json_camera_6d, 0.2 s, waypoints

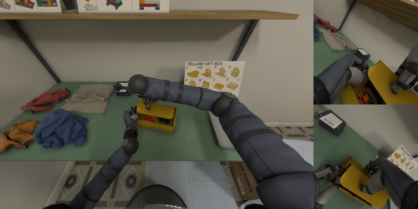R -38 -2 567, 9 71 70, 20 -70 68, 44, tips 14 18 125, 21 76 125, 4 77 125, -13 77 121, -27 79 109. L -109 28 615, 47 -47 75, 85 46 -24, 0, tips 17 -41 123, 23 -55 126, 3 -52 125, -12 -45 119, -28 -50 109. Base. Head 0 46. Camera 575, 0 -70 -72
{"right": {"position": [-0.038, -0.002, 0.567], "rotation": [-0.976, -0.081, 0.202, 0.200, -0.702, 0.683], "gripper": 0.044, "thumb": [0.014, 0.018, 0.125], "index": [0.021, 0.076, 0.125], "middle": [0.004, 0.077, 0.125], "ring": [-0.013, 0.077, 0.121], "little": [-0.027, 0.079, 0.109]}, "left": {"position": [-0.109, 0.028, 0.615], "rotation": [0.233, -0.756, -0.611, 0.854, 0.460, -0.243], "gripper": 0.000, "thumb": [0.017, -0.041, 0.123], "index": [0.023, -0.055, 0.126], "middle": [0.003, -0.052, 0.125], "ring": [-0.012, -0.045, 0.119], "little": [-0.028, -0.050, 0.109]}, "base": [0.000, 0.000, 0.000], "head": [0.001, 0.799]}

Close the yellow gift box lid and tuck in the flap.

{"right": {"position": [-0.038, 0.002, 0.567], "rotation": [-0.965, -0.112, 0.236, 0.246, -0.692, 0.679], "gripper": 0.042, "thumb": [0.016, 0.019, 0.125], "index": [0.021, 0.077, 0.125], "middle": [0.004, 0.078, 0.125], "ring": [-0.012, 0.077, 0.121], "little": [-0.027, 0.079, 0.109]}, "left": {"position": [-0.109, 0.028, 0.616], "rotation": [0.230, -0.758, -0.610, 0.854, 0.458, -0.247], "gripper": 0.000, "thumb": [0.017, -0.045, 0.122], "index": [0.022, -0.053, 0.125], "middle": [0.004, -0.052, 0.125], "ring": [-0.012, -0.046, 0.119], "little": [-0.028, -0.050, 0.109]}, "base": [0.000, 0.000, 0.000], "head": [0.002, 0.799]}
